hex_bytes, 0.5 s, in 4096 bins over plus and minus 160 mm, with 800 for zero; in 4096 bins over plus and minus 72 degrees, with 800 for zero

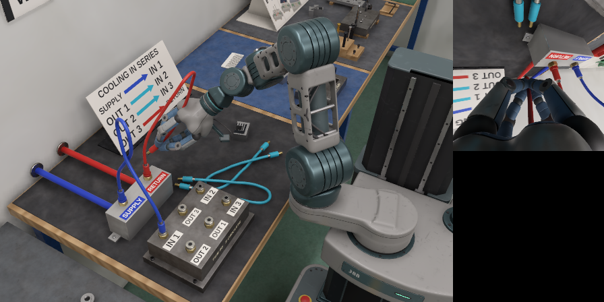R -167 852 938, -74 66 -11, -52 -67 -53, 2, tips 0 -9 159, 8 0 160, 0 13 157, -14 0 157. Base. Camera 1833, 0 69 73, 100 0 0

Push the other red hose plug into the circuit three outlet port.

C28AF35989CC8AB89EFFF800800800800800800800800800800800800800800800
